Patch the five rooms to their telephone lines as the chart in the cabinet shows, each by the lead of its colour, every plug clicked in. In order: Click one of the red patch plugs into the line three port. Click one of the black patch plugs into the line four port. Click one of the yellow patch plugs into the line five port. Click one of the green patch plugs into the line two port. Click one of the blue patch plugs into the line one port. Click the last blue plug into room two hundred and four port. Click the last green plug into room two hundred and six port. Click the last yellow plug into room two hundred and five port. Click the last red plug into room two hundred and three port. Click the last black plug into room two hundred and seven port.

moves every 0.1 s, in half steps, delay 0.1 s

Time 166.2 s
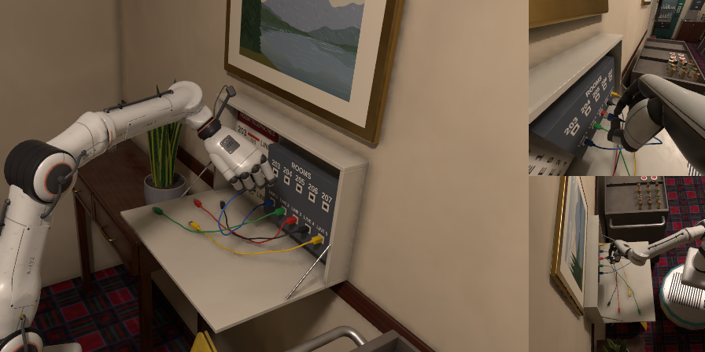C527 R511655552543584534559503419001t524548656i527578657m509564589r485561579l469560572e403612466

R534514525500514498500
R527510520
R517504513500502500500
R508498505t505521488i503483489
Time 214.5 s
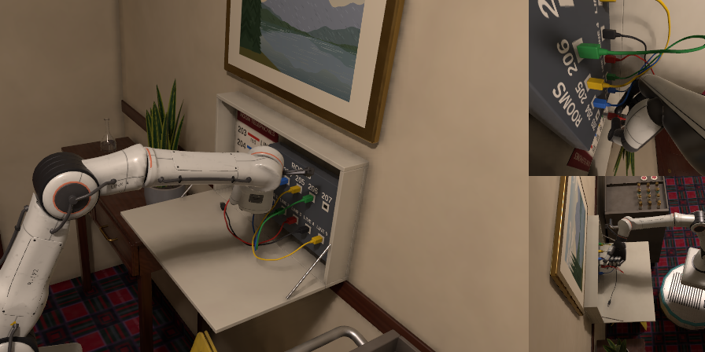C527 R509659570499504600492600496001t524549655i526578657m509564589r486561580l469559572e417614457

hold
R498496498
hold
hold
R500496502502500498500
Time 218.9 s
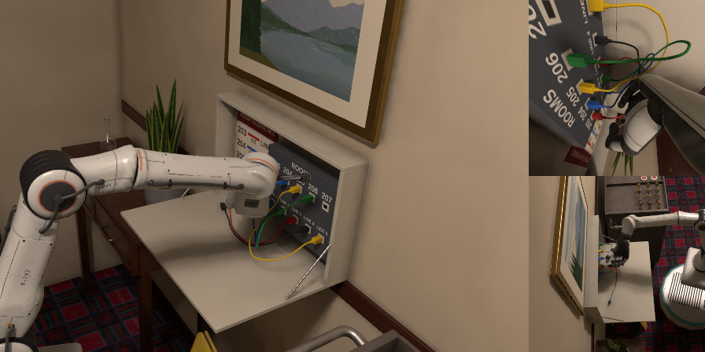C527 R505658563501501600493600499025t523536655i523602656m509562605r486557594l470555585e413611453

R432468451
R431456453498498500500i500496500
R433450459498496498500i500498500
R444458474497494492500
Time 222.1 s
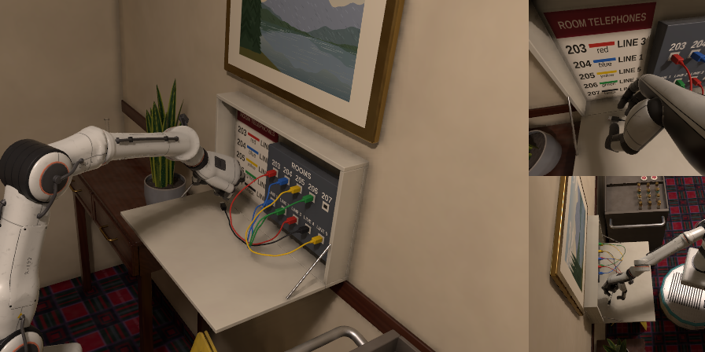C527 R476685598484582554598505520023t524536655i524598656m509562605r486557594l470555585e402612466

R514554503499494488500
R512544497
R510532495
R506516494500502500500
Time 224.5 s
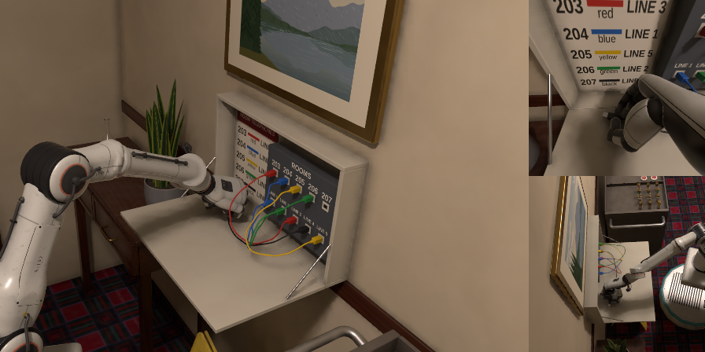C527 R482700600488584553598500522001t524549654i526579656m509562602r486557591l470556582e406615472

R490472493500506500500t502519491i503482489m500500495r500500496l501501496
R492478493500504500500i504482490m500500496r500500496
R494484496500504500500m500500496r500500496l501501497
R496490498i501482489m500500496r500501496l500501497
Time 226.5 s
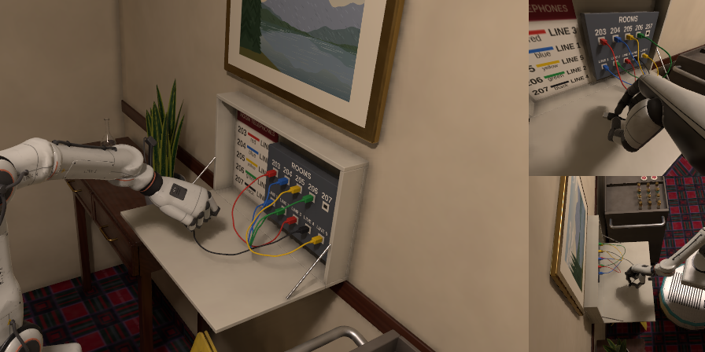C527 R468689556518583553595500468001t523549654i526580657m509564589r486561579l469560572e385606439

R528500396498534502500
R534494398498532500500
R543486405496530500500
R551480410496528502500
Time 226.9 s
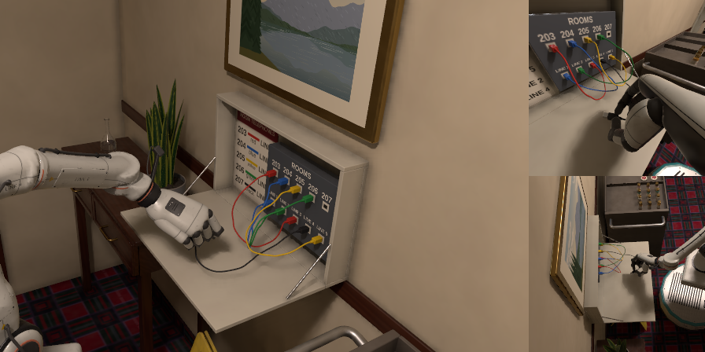C527 R476688535529583547585500447001t524549654i526580657m509564589r486561579l469560572e381606431

R555476410498526502500
R557472412498526500500
R560466418498524498500
R561462430498522500500
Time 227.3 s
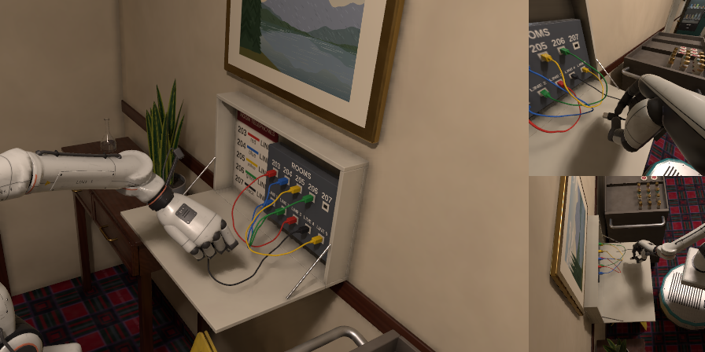C527 R486683518535583542575501434001t524549654i526580657m509564589r486561579l469560572e378606428

R566450447498520500500
R571438465496516498500
R576430482496514498500
R579432492498512498500
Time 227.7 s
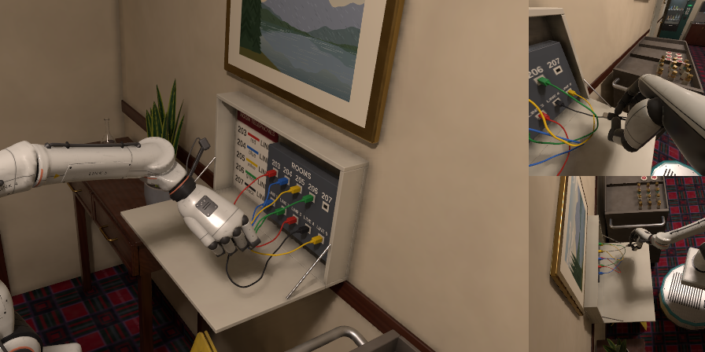C527 R501671508540584537567501426001t524549654i526580657m509564589r486561579l469560572e378606431

R582440506500510498500
R587452521498508498500
R590464535498508496500t505519491
R587476543500508494500
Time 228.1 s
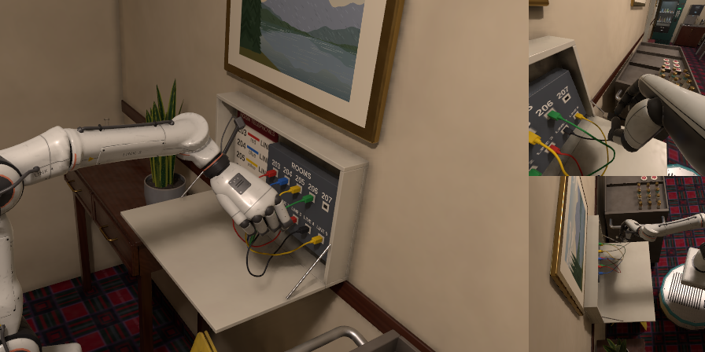C527 R520659510542584533562500421001t524549654i526580657m509564589r486561579l469560572e389606442

R575488544500508496500
R561500543500510496500
R547508538500512496500
R534510531500510496500
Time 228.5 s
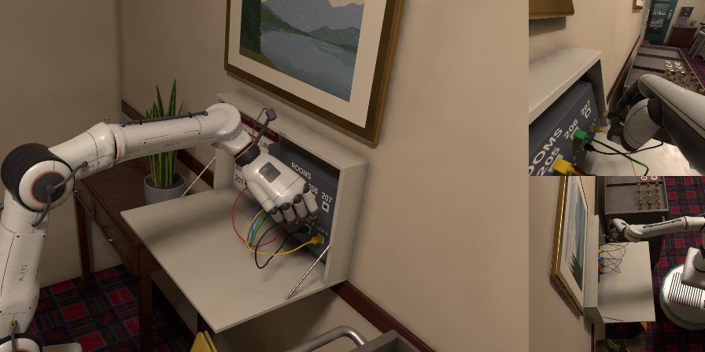C527 R535657520545584529556499417001t526549655i526579657m509564589r486561579l469560572e405610456

R523506520
R515502511502502498500
R508498503
hold
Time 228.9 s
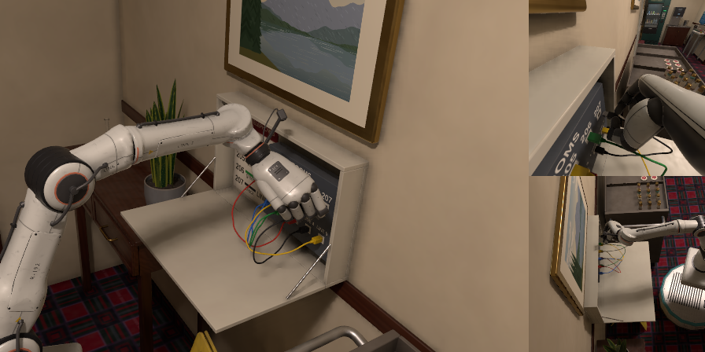C527 R541659524547584528552499415001t526549655i526579657m509564589r486561579l469560572e412614463

hold
R496498498500500498500
R498498498
hold
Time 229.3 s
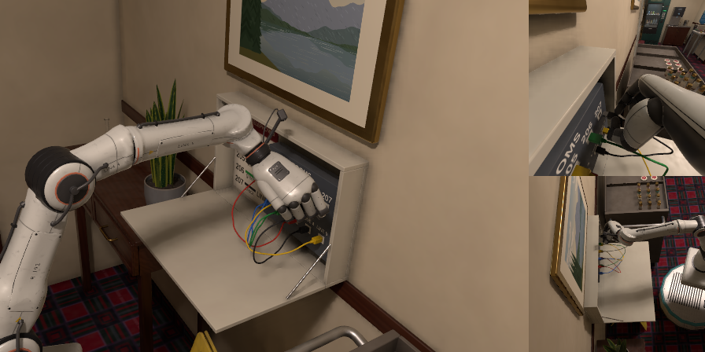C527 R541659524548583528552498415001t526549655i526579657m509564589r486561579l469560572e412614463

hold
hold
R500498500504494506500
R502498504505492512500
R504496502503494508500
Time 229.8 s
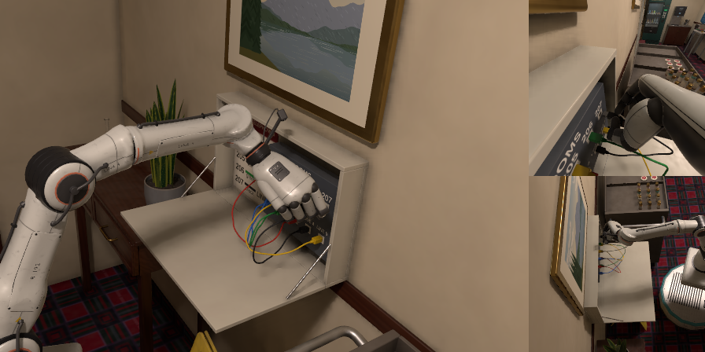C527 R541659525545584530554501416001t526549655i526579657m509564589r486561579l469560572e413614463

R506498502
R506498502
R508498503500500500500
R508496503
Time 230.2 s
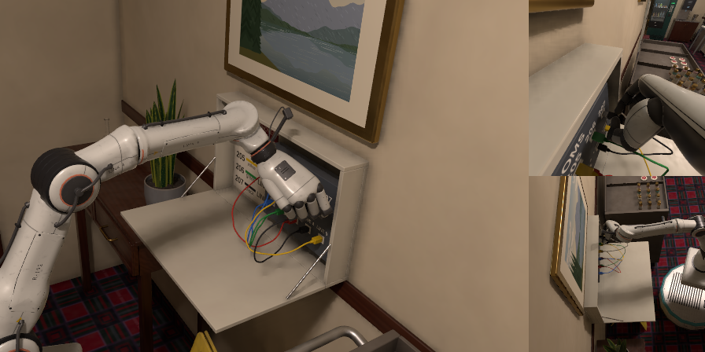C527 R542659526542585532556503417001t526549655i526579657m509564589r486561579l469560572e415615465

R510498505
hold
hold
hold
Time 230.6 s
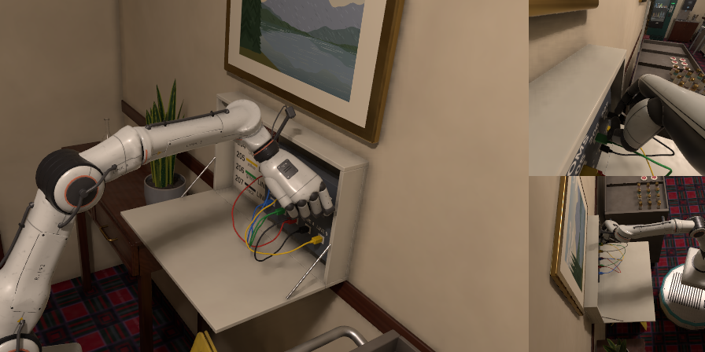C527 R543659527542585531555503417001t525549655i526579657m509564589r486561579l469560572e416616465

hold
hold
R502500500502500498500
R502502500509506489500
R502504502514512479500
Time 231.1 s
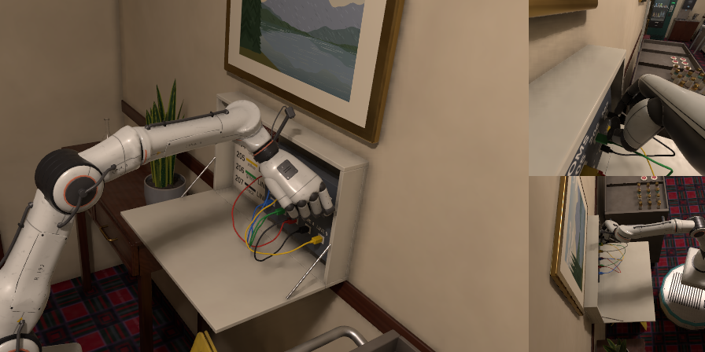C527 R544659527546583533554504416001t525549655i526579657m509564589r486561579l469560572e415615464

R506502504509510485500
R510500507504504494500
R513500509
R515502509
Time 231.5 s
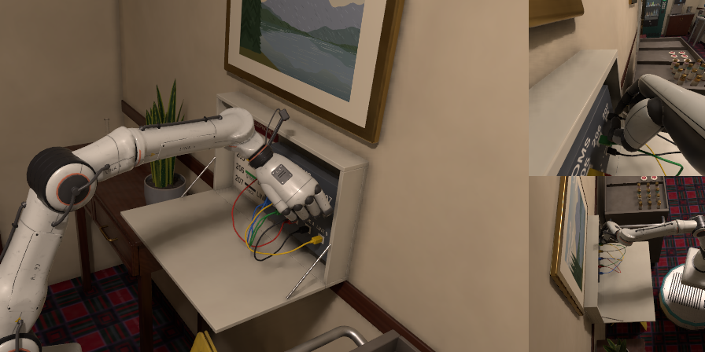C527 R545658527553578535551504414001t524549654i526580657m509564589r486561579l469560572e413614464

hold
R510504507t504519491
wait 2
R504504502
R500504500t503514493i503485492
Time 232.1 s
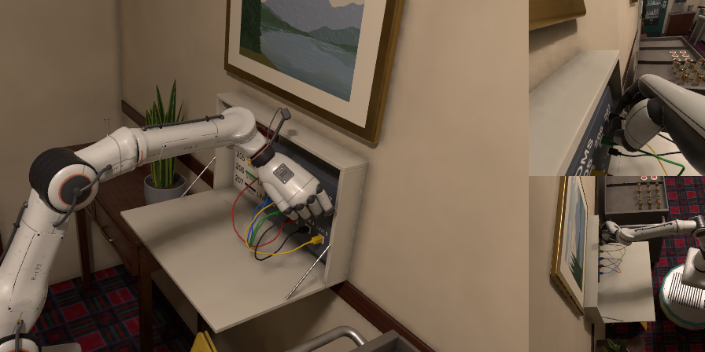C527 R545658528552578535551505414001t522550654i526580657m509564589r486561579l469560572e414615464

R500504500t501505498i501495498
R500504500t500499500i500501500
hold
Rt500498500i500502500
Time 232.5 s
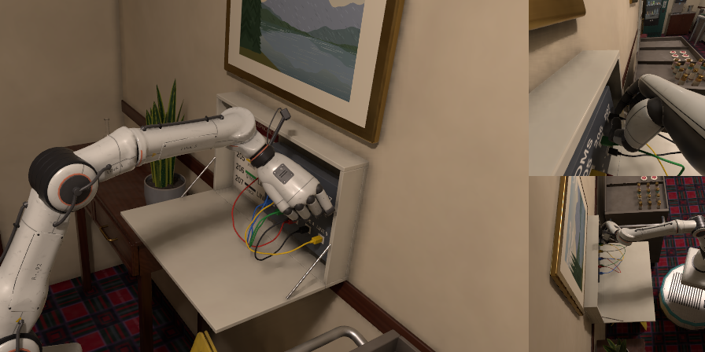C527 R545658528553577535551505414002t522549654i526580657m509564589r486561579l469560572e414614464

Rt500497500i499503500
Rt500496500i499504500
Rt500495501
Ri500501500
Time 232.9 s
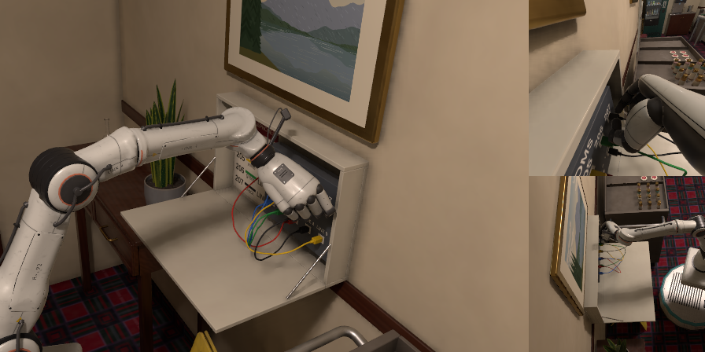C527 R546658528552578535551505414006t522547654i525584657m509564589r486561579l469560572e414614464

Rt500496501
R498502498
R492494495r501500500l499500500
R485484489t500495500i500504500m500499502r501499501l500499501
R473472480t500491500i499510500m500499508r500498506l500498505
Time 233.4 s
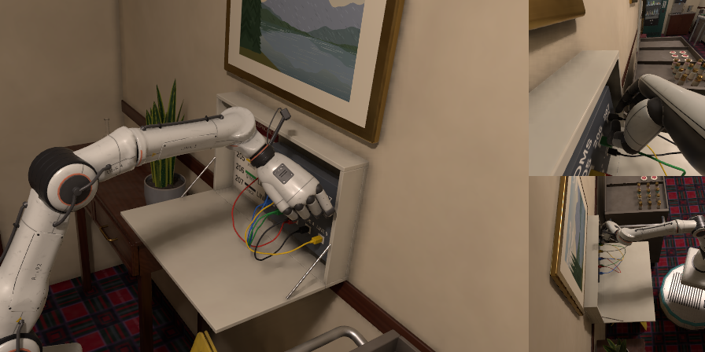C527 R544657527553578535551504414011t523542655i525585657m509564589r487561579l468559572e412614463

R462462471t500491500i498513499m500499508r499498505l502496506
R450454466t501495500m500500509r499498509l501498507
R444452466t501502500i499501500m500500508r499499506l501499503
R438448467t501498500i500503500m500499507r500500505l501500502
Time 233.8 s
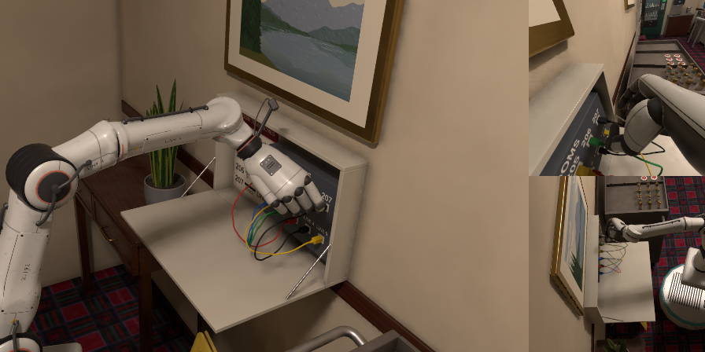C527 R536650522553577535551504414024t523535654i524597656m509563599r486558587l469556579e406610458

R432444471t496493508i498508508r500500503l501500502
R430438477500500502500t496489516i498515518r500500503
R429434483t498487519i498516520m500500501l500500502
R429436483t503488514r500499502l500500503
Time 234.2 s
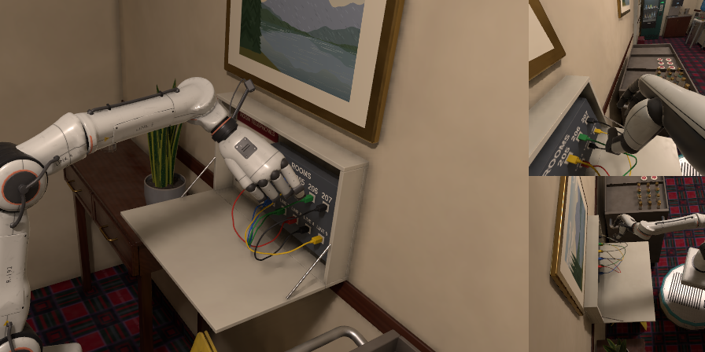C527 R519635516553577535551504414041t520525670i521612674m509562605r486558592l470556582e394607448

R433440483t502492507i500505504
R445450486r500499501
R461464491
R480480494t500499500
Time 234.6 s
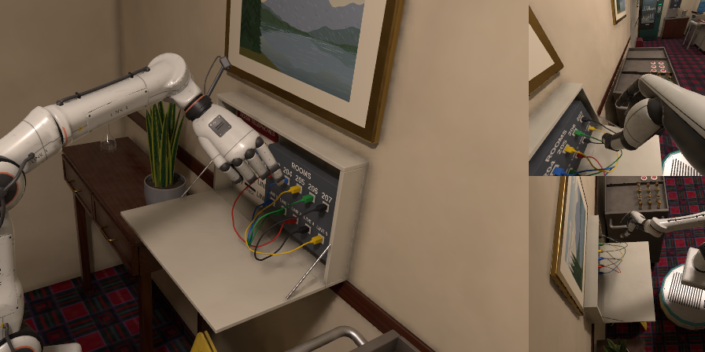C527 R508625514553577535551504414051t522517677i521617678m509562605r486557594l469556584e389606443

R494492498t500499500
hold
hold
hold
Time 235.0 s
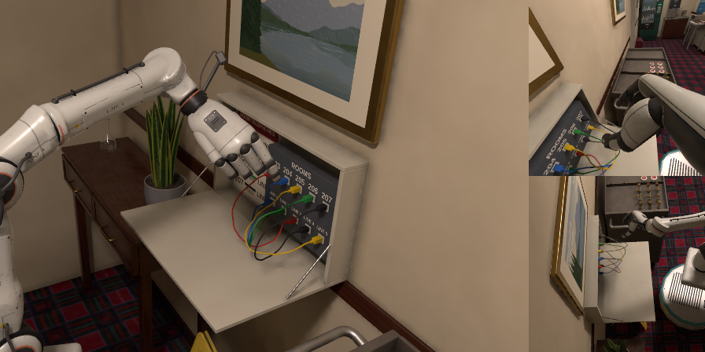C527 R506624513553578535551504414052t522516677i521617678m509562605r486557594l469556584e388606443

hold
hold
hold
hold
